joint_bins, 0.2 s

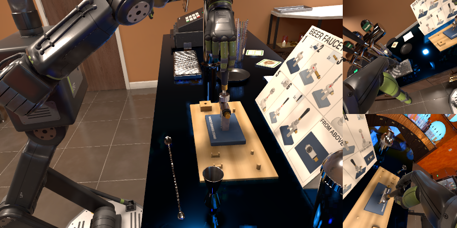R joints 124 3 -129 52 114 -115 136, 545 -159 1170, 0 0 -100, -25 -97 0, 18, tips 15 30 124, 24 63 124, 6 64 125, -10 43 55, -22 42 51. L joints 118 67 -58 127 101 -110 61, 322 262 1250, 0 0 -100, -100 0 0, 96, tips 15 12 123, 21 -106 124, 4 -106 125, -13 -107 122, -28 -104 102. Torso joints 439. Base. Camera 329 -750 1406, 8 85 -53, 99 -14 -8

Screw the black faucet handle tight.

139 141 133 163 112 151 103 45 128 123 129 128 130 129 128 132 129 128 128 128 128 128 128 128 128 128 128 128 128 128 255 128 128 128 128 128 128 128 128 128 128 128 128 128 128 128 128 128 128 128
